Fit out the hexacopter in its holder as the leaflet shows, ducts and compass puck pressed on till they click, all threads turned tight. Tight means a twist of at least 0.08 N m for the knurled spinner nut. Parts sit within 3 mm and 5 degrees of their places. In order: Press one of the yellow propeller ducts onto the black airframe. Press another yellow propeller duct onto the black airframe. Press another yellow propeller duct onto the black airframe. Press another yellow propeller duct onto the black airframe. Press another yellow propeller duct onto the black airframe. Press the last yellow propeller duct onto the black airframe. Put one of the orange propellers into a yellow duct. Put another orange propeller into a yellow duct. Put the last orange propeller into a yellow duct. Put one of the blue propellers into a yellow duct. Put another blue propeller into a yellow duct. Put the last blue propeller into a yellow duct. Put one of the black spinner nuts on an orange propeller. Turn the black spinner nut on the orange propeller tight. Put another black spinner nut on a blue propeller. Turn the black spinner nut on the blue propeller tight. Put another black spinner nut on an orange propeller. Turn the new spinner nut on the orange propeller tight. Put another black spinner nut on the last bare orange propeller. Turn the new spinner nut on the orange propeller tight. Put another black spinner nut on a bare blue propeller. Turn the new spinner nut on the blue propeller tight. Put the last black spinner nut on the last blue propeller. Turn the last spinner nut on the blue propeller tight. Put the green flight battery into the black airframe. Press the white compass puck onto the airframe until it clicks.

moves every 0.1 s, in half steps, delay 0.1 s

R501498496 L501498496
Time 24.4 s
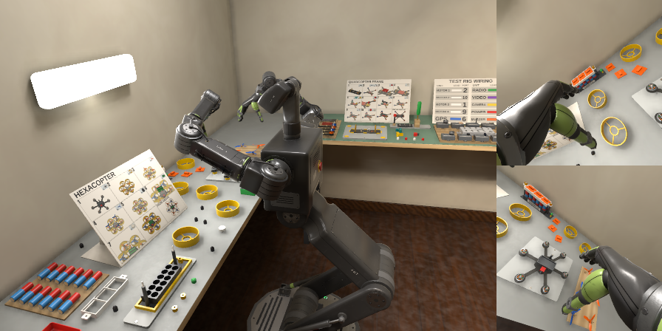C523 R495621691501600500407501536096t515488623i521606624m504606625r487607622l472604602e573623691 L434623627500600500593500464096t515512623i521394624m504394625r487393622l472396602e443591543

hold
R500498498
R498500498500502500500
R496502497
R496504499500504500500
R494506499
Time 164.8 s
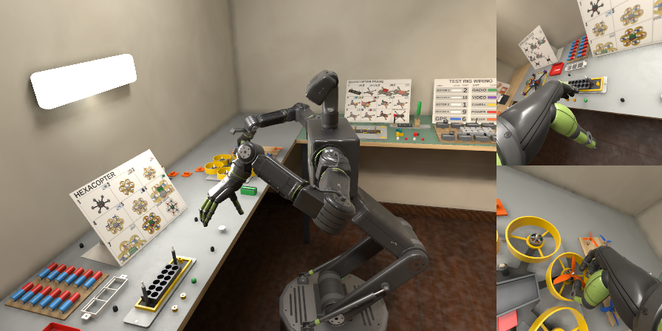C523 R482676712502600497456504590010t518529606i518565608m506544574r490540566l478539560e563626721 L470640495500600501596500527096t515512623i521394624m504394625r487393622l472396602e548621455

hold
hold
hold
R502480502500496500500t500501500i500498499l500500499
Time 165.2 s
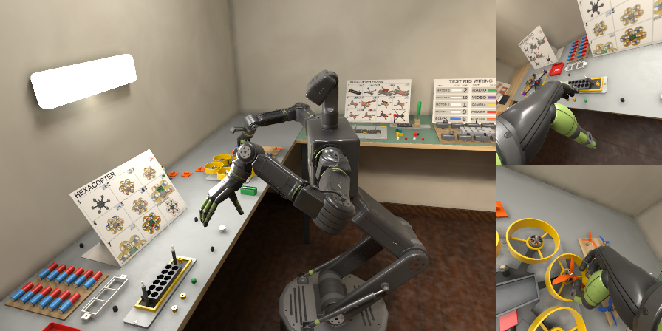C523 R481675712502600497456504590010t518529606i518565608m506544574r490540566l478539560e562625721 L470640495500600501596500527096t515512623i521394624m504394625r487393622l472396602e548621455

R502464502500490500500t500503499i500496498m500500497r500500497l500500498
R500464500500480502500t500501500i500498500m500499500r500500499l501500500
R500474500500470502500i500501501m500500501r500500501
R502476502500464500500
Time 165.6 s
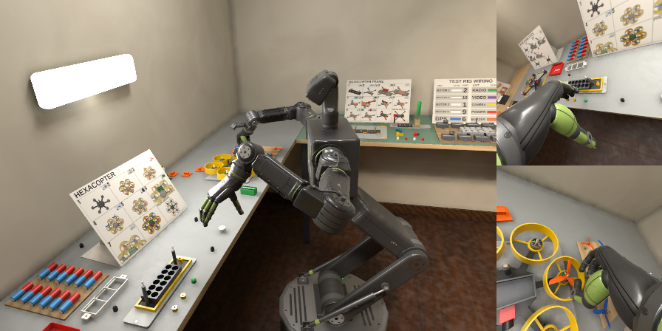C523 R481669712502600497449504586007t518531606i518562607m506543572r490540564l479539559e565625721 L470640495500600501596500527096t515512623i521394624m504394625r487393622l472396602e548621455

R499476504500464500500i500501500
R499476506500464502500
R499478506500464502500
R499478506500464502500
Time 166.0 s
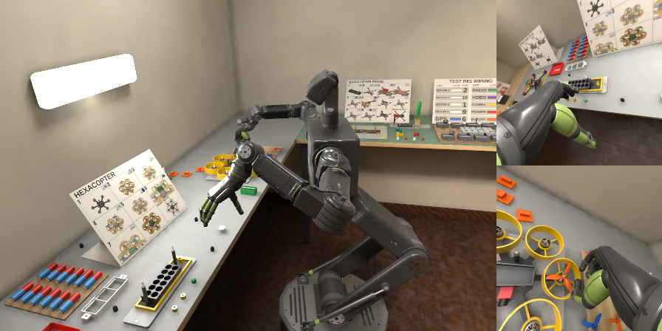C523 R481664713502600497427503568008t518531606i518564608m506544574r490540566l479539560e571624722 L470640495500600501596500527096t515512623i521394624m504394625r487393622l472396602e548621455

R499478508500464502500
R498478510500464502500
R498480512502464500500
R496482511502464500500
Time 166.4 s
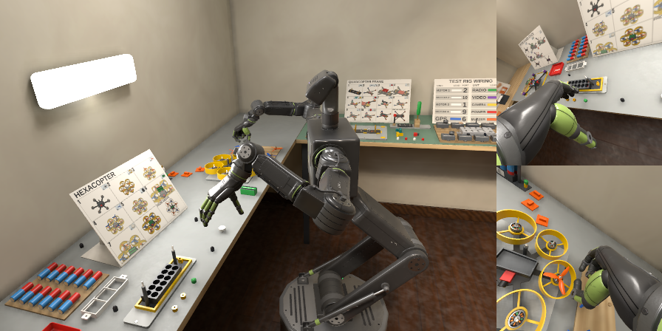C523 R481659715502600498411503546008t518531606i518564608m506544574r490540566l479539560e576624722 L470640495500600501596500527096t515512623i521394624m504394625r487393622l472396602e548621455

R495480513500466502500
R497482514500466502500
R497484516500464502500
R497484518500464500500
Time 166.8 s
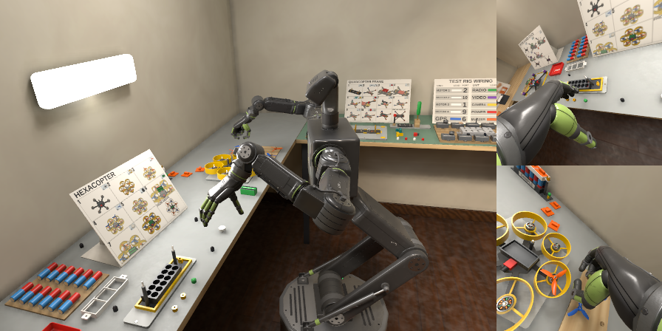C523 R480656718502600498402502520008t518531606i518564608m506544574r490540566l479539560e577623722 L470640495500600501596500527096t515512623i521394624m504394625r487393622l472396602e548621455

R495486517502464500500
R495488517502464502500
R495490517500464502500
R496490520500464500500
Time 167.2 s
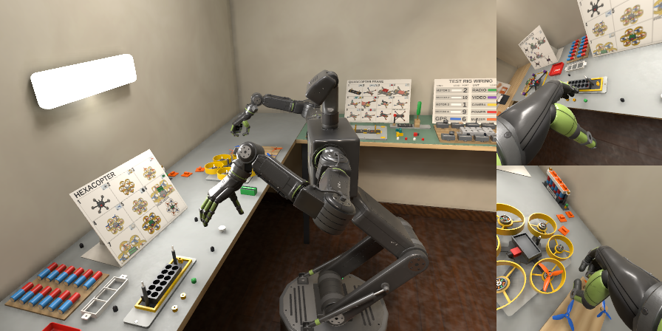C523 R479653722501600499400501492008t518531606i518564608m506544574r490540566l479539560e575623722 L470640496500600501596500527096t515512623i521394624m504394625r487393622l472396602e548621455

R496492522502464500500
R494492519502464500500
R494494519502464500500
R494494521502464500500e466490498 Le500502500
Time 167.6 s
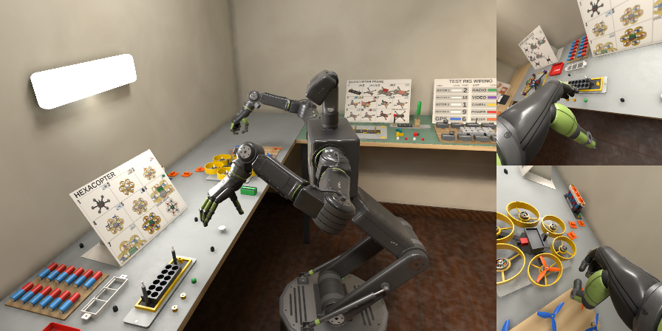C523 R478651726501600499406501465008t518530606i518564608m506544574r490540566l479539560e569623722 L470640496500600501596500527096t515512623i521394624m504394625r487393622l472396602e548621455

R496496522500464500500
R496494522500464500500
R496498522502466500500
R493496525502472502500
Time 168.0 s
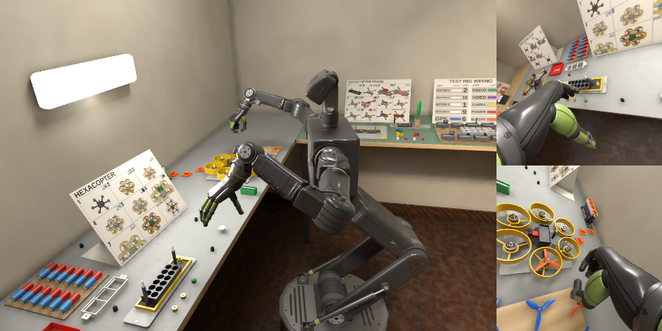C523 R477651731501600499419500441008t518530606i518564608m506544574r490540566l479539560e560621721 L470640496500600501596500527096t515512623i521394624m504394625r487393622l472396602e547621455

R494498523500480500500
R497498514
R499498504502498500500
hold
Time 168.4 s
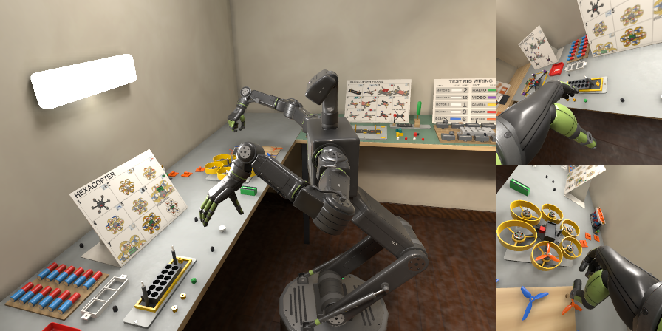C523 R476651736500600499429500429008t518530606i518564608m506544574r490540566l479539560e551620719 L470640496500600501596500527096t515512623i521394624m504394625r487393622l472396602e547621455

hold
hold
hold
B502496500
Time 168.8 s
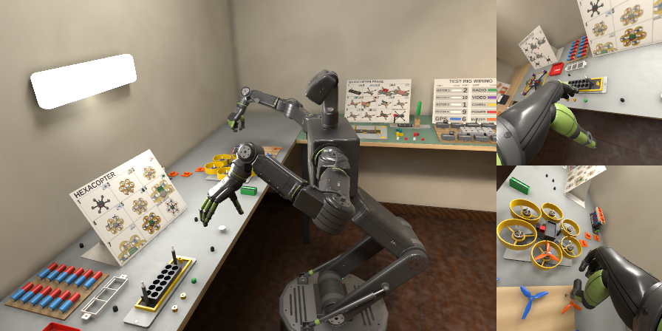C523 R476651736500600500429500429008t518530606i518564608m506544574r490540566l479539560e552620719 L470640496500600501596500527096t515512623i521394624m504394625r487393622l472396602e547621455

B509486500
R500500502 B517473501
B523463501
B524462501
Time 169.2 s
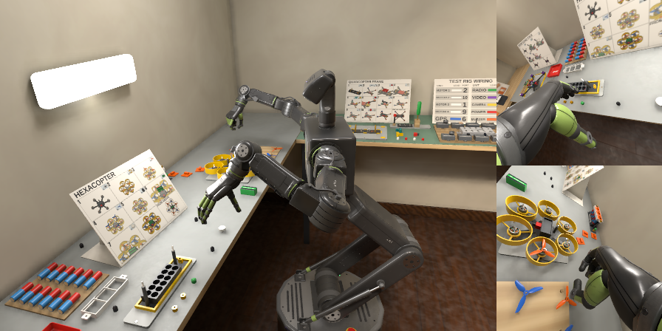C523 R472649742499600501429500429008t518530606i518564608m506544574r490540566l479539560e548620725 L466641502500600501596500528096t515512623i521394624m504394625r487393622l472396602e544621461

B519469500
B511482500
hold
hold
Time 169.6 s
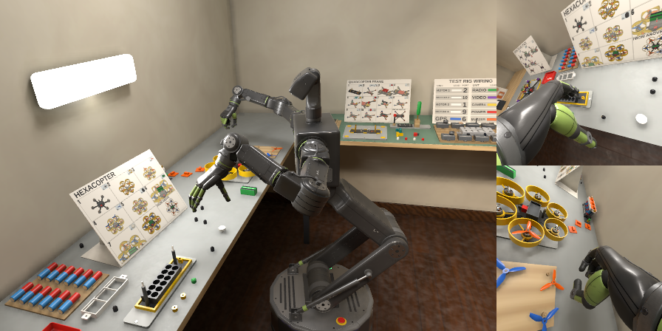C523 R464652757500600499429500429008t518530606i518564608m506544574r490540566l479539560e541620739 L458640517500600500596500527096t515512623i521394624m504394625r487393622l472396602e537621475

hold
hold
hold
hold
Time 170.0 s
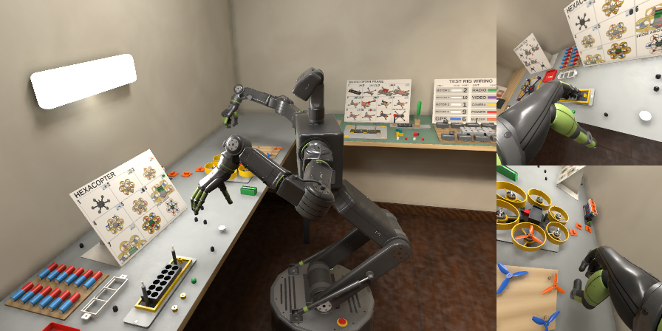C523 R465650754500600500429500429008t518530606i518564608m506544574r490540566l479539560e541620739 L460641514500600501596500527096t515512623i521394624m504394625r487393622l472396602e538621475

hold
hold
hold
hold
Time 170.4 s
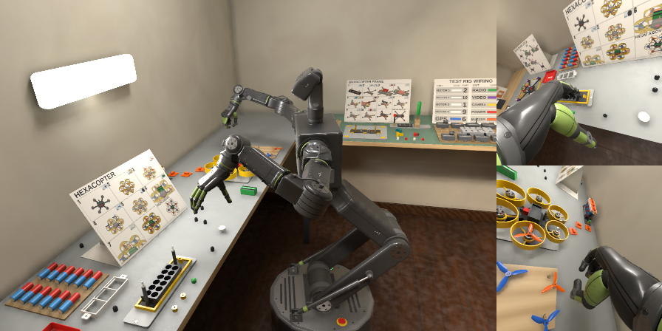C523 R465651755500600500429500429008t518530606i518564608m506544574r490540566l479539560e541620739 L460640515500600501596500527096t515512623i521394624m504394625r487393622l472396602e537621475

R500522498
R500550498
R500576498
R500590498
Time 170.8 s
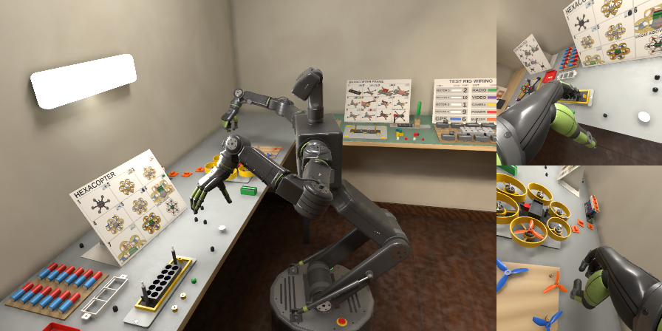C523 R465661755500600500429500429008t518530606i518564608m506544574r490540566l479539560e543623739 L460640515500600501596500527096t515512623i521394624m504394625r487393622l472396602e537621475

R500594498
R500590498
R500572498
R500548500
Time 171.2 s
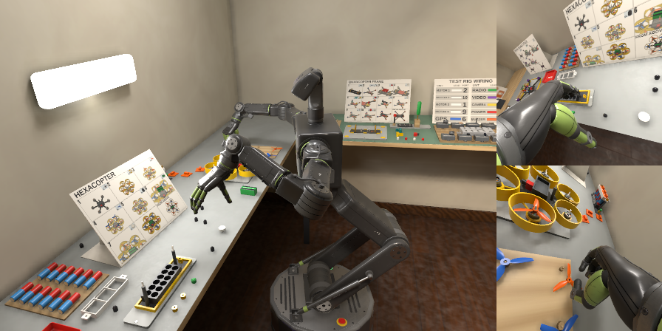C523 R465679755500600500429500429008t518530606i518564608m506544574r490540566l479539560e544627740 L460640515500600501596500527096t515512623i521394624m504394625r487393622l472396602e537621475

R502522500
R502504498
hold
hold
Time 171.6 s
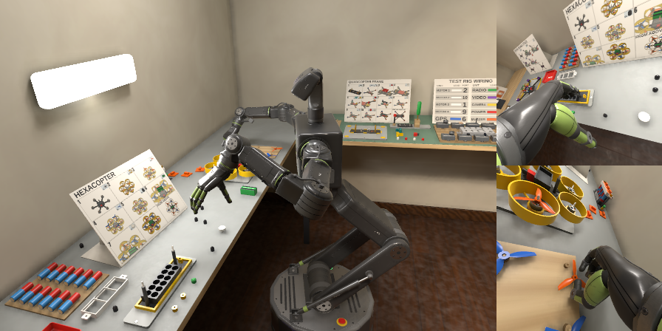C523 R465684755500600500429500429008t518530606i518564608m506544574r490540566l479539560e544629740 L460640515500600501596500527096t515512623i521394624m504394625r487393622l472396602e537621475

hold
hold
R498504502500506500500
R495512505500512500500
R495516505500512500500
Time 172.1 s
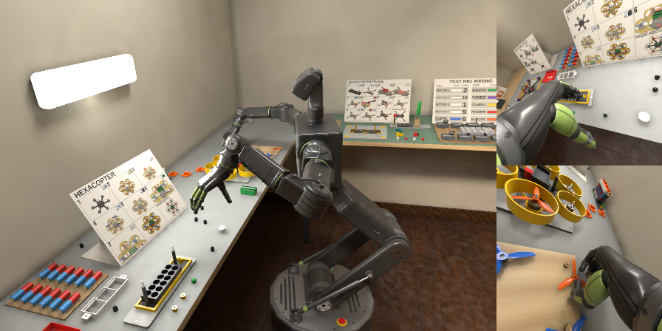C523 R464684755500600500427500432008t518530606i518564608m506544574r490540566l479539560e544629740 L460640515500600501596500527096t515512623i521394624m504394625r487393622l472396602e537621475

R495514503500508500500
hold
hold
hold
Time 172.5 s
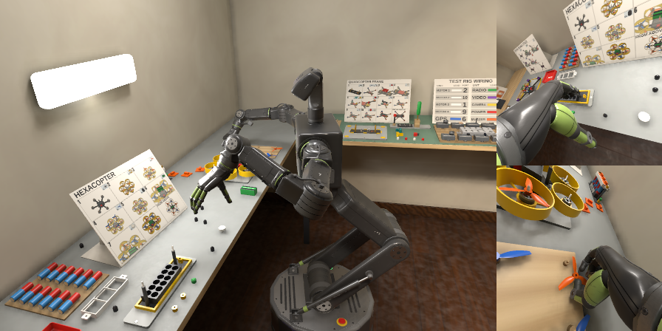C523 R464687756500600500424500435008t518530606i518564608m506544574r490540566l479539560e544630739 L460640515500600501596500527096t515512623i521394624m504394625r487393622l472396602e537621475

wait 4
R502498498
hold
R502500500
R500502500
R500502498
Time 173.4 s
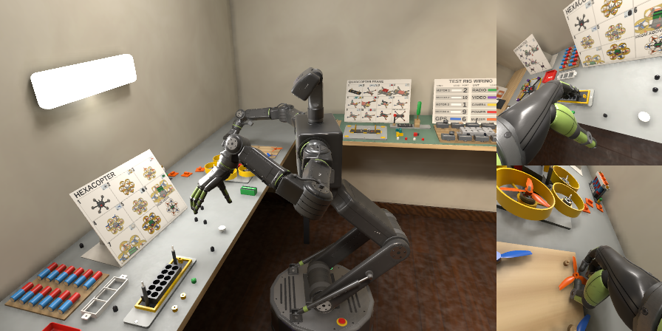C523 R464687756500600500424500435008t518530606i518564608m506544574r490540566l479539560e544630740 L460640515500600501596500527096t515512623i521394624m504394625r487393622l472396602e537621475

R500502498
hold
R500502498
hold
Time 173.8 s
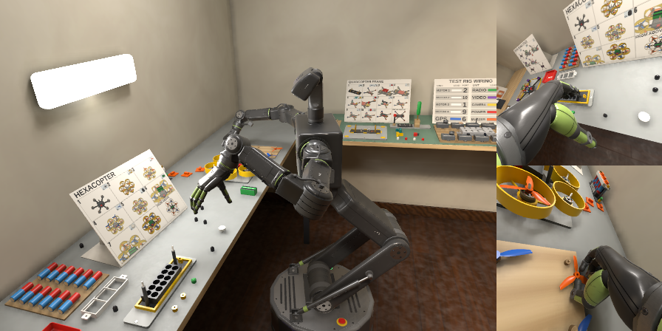C523 R464688756500600500424500435008t518530606i518564608m506544574r490540566l479539560e544630740 L460640515500600501596500527096t515512623i521394624m504394625r487393622l472396602e537621475

R500498500
hold
hold
hold
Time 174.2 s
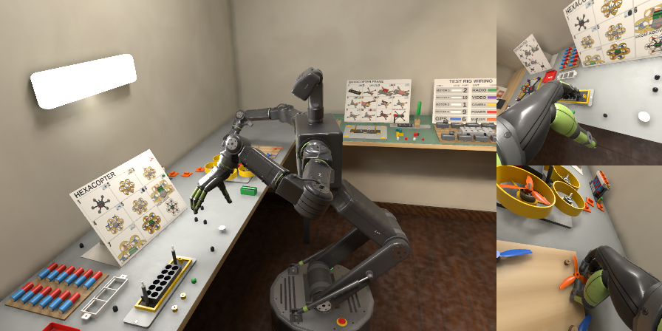C523 R464688756500600500424500435008t518530606i518563607m506544574r490540566l479539560e544630739 L460640515500600501596500527096t515512623i521394624m504394625r487393622l472396602e537621475

R502498498
Ri500500501
Ri499500501
hold
R500498500
hold
R500500500
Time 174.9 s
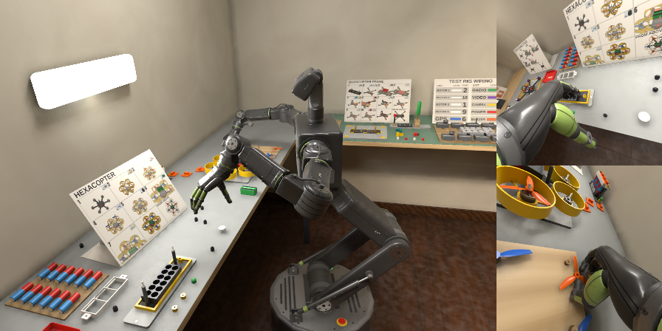C523 R464688756500600500424500435008t518530606i518563608m506544574r490540566l479539560e544630740 L460640515500600501596500527096t515512623i521394624m504394625r487393622l472396602e537621475

hold
R500502498
hold
hold
Rt500505500i501495500
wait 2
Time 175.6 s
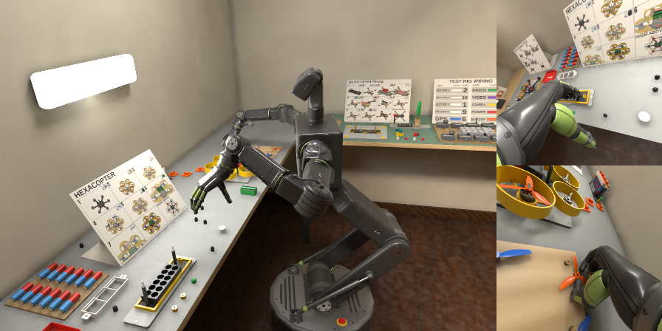C523 R464688756500600500424500435006t518531606i518562608m506544574r490540566l479539560e544630740 L460640515500600501596500527096t515512623i521394624m504394625r487393622l472396602e537621475

R502500500i500496500
Rt500501500i500496500
Rt500502500i500496501
Rt500503500i501496501
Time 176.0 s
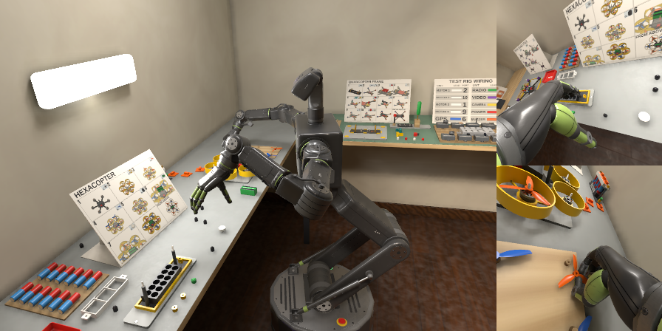C523 R464688756500600500424500435000t518536606i519556607m506544574r490540566l479539560e544630739 L460640515500600501596500527096t515512623i521394624m504394625r487393622l472396602e537621475

Rt500499500i500501500
R502502500t500501498i500498498m500500499r500500499l500500499
Rt500502498i500497498m500500497r500500497l500500497
hold
